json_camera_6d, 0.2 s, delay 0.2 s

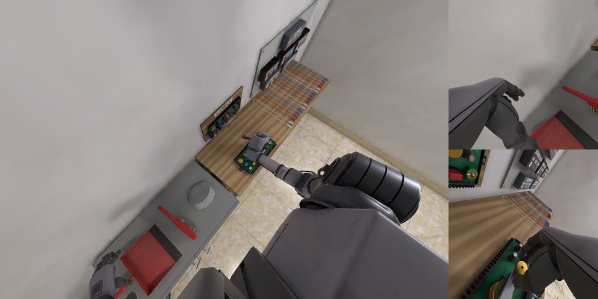R 222 -53 990, 1 37 93, 58 -76 30, 31, tips 15 24 124, 22 69 125, 5 69 125, -12 41 61, -27 38 56. L -385 448 567, -9 37 92, 63 74 -24, 96, tips 15 12 123, 26 -105 124, 5 -106 125, -16 -106 122, -40 -102 103. Base. Camera 1805, 0 -36 -93
{"right": {"position": [0.222, -0.053, 0.990], "rotation": [-0.816, -0.534, 0.222, 0.578, -0.761, 0.295], "gripper": 0.031, "thumb": [0.015, 0.024, 0.124], "index": [0.022, 0.069, 0.125], "middle": [0.005, 0.069, 0.125], "ring": [-0.012, 0.041, 0.061], "little": [-0.027, 0.038, 0.056]}, "left": {"position": [-0.385, 0.448, 0.567], "rotation": [0.775, -0.557, 0.299, 0.626, 0.741, -0.241], "gripper": 0.096, "thumb": [0.015, 0.012, 0.123], "index": [0.026, -0.105, 0.124], "middle": [0.005, -0.106, 0.125], "ring": [-0.016, -0.106, 0.122], "little": [-0.040, -0.102, 0.103]}, "base": [0.000, 0.000, 0.000]}

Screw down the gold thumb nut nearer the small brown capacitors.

{"right": {"position": [0.221, -0.052, 0.990], "rotation": [-0.952, 0.286, -0.112, -0.307, -0.885, 0.350], "gripper": 0.030, "thumb": [0.015, 0.024, 0.124], "index": [0.022, 0.069, 0.125], "middle": [0.005, 0.069, 0.126], "ring": [-0.012, 0.040, 0.065], "little": [-0.027, 0.038, 0.059]}, "left": {"position": [-0.385, 0.448, 0.567], "rotation": [0.775, -0.557, 0.299, 0.626, 0.742, -0.240], "gripper": 0.096, "thumb": [0.015, 0.012, 0.123], "index": [0.026, -0.105, 0.124], "middle": [0.005, -0.106, 0.125], "ring": [-0.016, -0.106, 0.122], "little": [-0.040, -0.102, 0.103]}, "base": [0.000, 0.000, 0.000]}
